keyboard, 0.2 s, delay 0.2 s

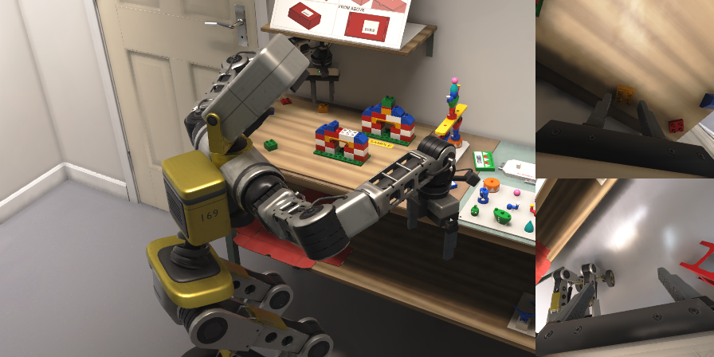R 274 915 1119, 0 100 0, 45 0 -89, 110. L 105 1020 2002, 0 100 0, -98 0 20, 46. Base. Camera 1074, -4 55 83, 100 8 0

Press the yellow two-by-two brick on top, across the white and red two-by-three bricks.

L> d1 f12 s1 e1
